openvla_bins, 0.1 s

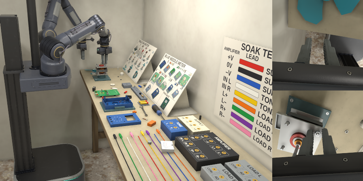R -244 -216 2158, -3 94 34, 74 -20 64, 16. L -433 -267 2266, -2 94 34, 38 32 -87, 23. Base. Camera 646, 3 -94 -34

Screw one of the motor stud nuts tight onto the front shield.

128 128 128 129 89 114 37 128 128 128 128 128 128 52 128 128 128
